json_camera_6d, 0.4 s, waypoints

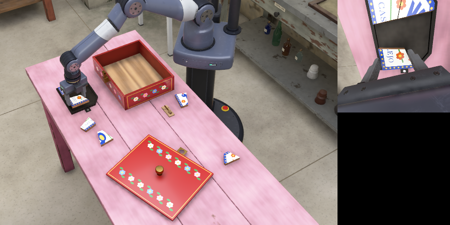R -412 -63 1909, -6 64 76, 75 -48 46, 69. Base. Camera 1363, -1 -70 -72
{"arm": {"position": [-0.412, -0.063, 1.909], "rotation": [-0.662, -0.599, 0.451, 0.747, -0.478, 0.462], "gripper": 0.069}, "base": [0.000, 0.000, 0.000]}

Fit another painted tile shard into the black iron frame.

{"arm": {"position": [-0.413, -0.058, 1.912], "rotation": [-0.662, -0.599, 0.451, 0.747, -0.478, 0.462], "gripper": 0.059}, "base": [0.000, 0.000, 0.000]}
